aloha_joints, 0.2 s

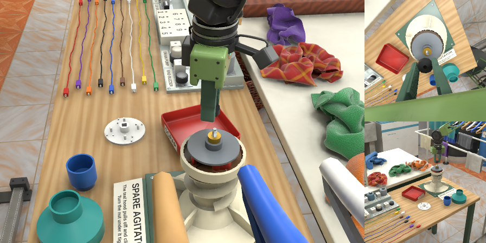R joints 8 31 97 0 52 -137, 839 -105 250, 0 0 -100, -77 -64 0, 29. Torso joints 530. Camera 480 -495 665, 47 61 -64, 79 -61 1
[0.134, 0.540, 1.696, -0.002, 0.902, -2.392, 0.28, 0.530]

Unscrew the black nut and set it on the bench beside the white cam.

[0.107, 0.544, 1.712, 0.004, 0.888, -2.046, 0.23, 0.530]
